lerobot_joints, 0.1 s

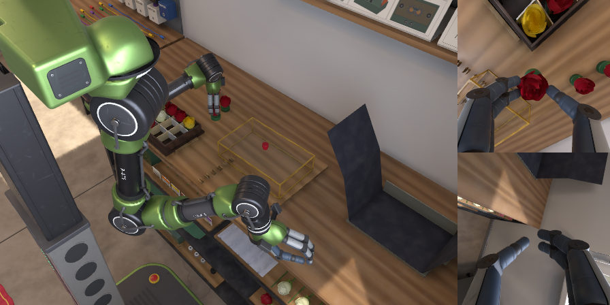R joints 58 -16 138 0 -110 -1, 280 -537 246, 42 -66 -62, 33 -52 79, 13, tips 0 -15 146, 12 14 146, -12 14 147. L joints -14 15 91 -34 -83 -124, 591 152 142, 1 0 -100, 72 70 1, 39, tips 0 28 145, 12 -29 147, -12 -27 146. Torso joints 780. Base. Camera -203 -835 1164, 46 53 -71, 74 -68 -3
{"right_j1.pos": 58.2, "right_j2.pos": -16.4, "right_j3.pos": 138.5, "right_j4.pos": 0.3, "right_j5.pos": -110.1, "right_j6.pos": -0.6, "right_grip.pos": 10, "right_thumb_x.pos": 0.0, "right_thumb_y.pos": -15.4, "right_thumb_z.pos": 145.7, "right_index_x.pos": 11.5, "right_index_y.pos": 14.5, "right_index_z.pos": 146.3, "right_middle_x.pos": -11.5, "right_middle_y.pos": 13.9, "right_middle_z.pos": 146.7, "left_j1.pos": -14.4, "left_j2.pos": 14.5, "left_j3.pos": 91.3, "left_j4.pos": -33.6, "left_j5.pos": -82.9, "left_j6.pos": -123.9, "left_grip.pos": 31, "left_thumb_x.pos": 0.0, "left_thumb_y.pos": 28.1, "left_thumb_z.pos": 145.1, "left_index_x.pos": 11.5, "left_index_y.pos": -28.8, "left_index_z.pos": 146.7, "left_middle_x.pos": -11.5, "left_middle_y.pos": -27.2, "left_middle_z.pos": 146.3, "t1.pos": 779.5, "forward.pos": 0.0, "left.pos": 0.0, "turn_left.pos": 0.0}

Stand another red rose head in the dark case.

{"right_j1.pos": 58.1, "right_j2.pos": -16.4, "right_j3.pos": 138.4, "right_j4.pos": 0.2, "right_j5.pos": -110.1, "right_j6.pos": -0.5, "right_grip.pos": 10, "right_thumb_x.pos": 0.0, "right_thumb_y.pos": -15.1, "right_thumb_z.pos": 145.8, "right_index_x.pos": 11.5, "right_index_y.pos": 14.2, "right_index_z.pos": 146.3, "right_middle_x.pos": -11.5, "right_middle_y.pos": 13.8, "right_middle_z.pos": 146.8, "left_j1.pos": -9.3, "left_j2.pos": 5.5, "left_j3.pos": 105.6, "left_j4.pos": -31.7, "left_j5.pos": -85.4, "left_j6.pos": -130.7, "left_grip.pos": 19, "left_thumb_x.pos": 0.0, "left_thumb_y.pos": 20.1, "left_thumb_z.pos": 143.2, "left_index_x.pos": 11.5, "left_index_y.pos": -20.9, "left_index_z.pos": 144.8, "left_middle_x.pos": -11.5, "left_middle_y.pos": -21.4, "left_middle_z.pos": 144.5, "t1.pos": 779.6, "forward.pos": 0.0, "left.pos": -0.1, "turn_left.pos": 0.0}
